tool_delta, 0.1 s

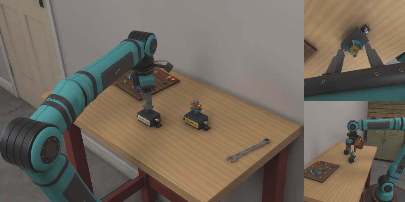R -87 870 1356, 0 100 0, 20 0 -98, 51. Camera 957, -4 54 84, 100 8 0

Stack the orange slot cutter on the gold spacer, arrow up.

R501497477500500500500
